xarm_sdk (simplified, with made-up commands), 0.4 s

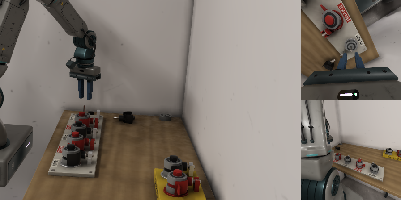R 345 319 106, 5 9 -99, -91 42 0, 24. Camera 534 -1403 543, 4 97 -24, 100 -2 8
arm.set_servo_cartesian([344.6, 319.1, 105.9, -179.8, 6.1, -114.7])
arm.set_gripper_position(188)

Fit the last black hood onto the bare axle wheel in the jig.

arm.set_servo_cartesian([375.5, 323.6, 158.6, -178.7, 4.9, -101.4])
arm.set_gripper_position(126)
